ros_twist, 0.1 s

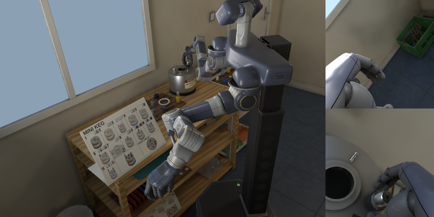R 191 -785 192, -1 0 -100, 61 -79 -1, 42, tips 15 19 124, 24 75 125, 7 75 125, -9 39 64, -21 39 59. L 445 501 258, 0 0 -100, -95 -33 0, 45, tips 15 -17 124, 24 -76 126, 7 -77 125, -10 -40 66, -21 -39 60. Base. Camera 406 1125 979, 1 -85 -52, -100 4 -8

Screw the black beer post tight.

right_twist: {linear: {x: 0.000, y: -0.004, z: 0.005}, angular: {x: 0.00, y: 0.00, z: 1.81}}
right_gripper: {position: 0.042}
right_thumb: {thumb_x: 0.000, thumb_y: 0.000, thumb_z: 0.000}
right_index: {index_x: 0.000, index_y: 0.000, index_z: 0.000}
right_middle: {middle_x: 0.000, middle_y: 0.000, middle_z: 0.000}
right_ring: {ring_x: 0.000, ring_y: 0.000, ring_z: 0.000}
right_little: {little_x: 0.000, little_y: 0.000, little_z: 0.000}
left_twist: {linear: {x: -0.001, y: -0.004, z: 0.002}, angular: {x: 0.00, y: 0.00, z: 0.00}}
left_gripper: {position: 0.044}
left_thumb: {thumb_x: 0.000, thumb_y: 0.000, thumb_z: 0.000}
left_index: {index_x: 0.000, index_y: 0.000, index_z: 0.000}
left_middle: {middle_x: 0.000, middle_y: 0.000, middle_z: 0.000}
left_ring: {ring_x: 0.000, ring_y: 0.000, ring_z: 0.000}
left_little: {little_x: 0.000, little_y: 0.000, little_z: 0.000}
cmd_vel: {linear: {x: 0.000, y: 0.000}, angular: {z: 0.00}}
